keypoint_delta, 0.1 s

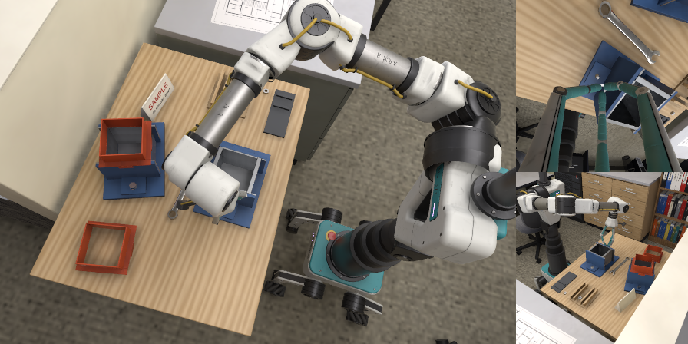R -2 889 250, 6 98 20, 26 -21 94, 7, tips 0 -8 200, 9 5 200, -9 6 200. Base. Camera 987, 9 93 35, 100 -10 0

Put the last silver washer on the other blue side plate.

R501536500501498507498500494t500508497i491494496m509494496 B500500500
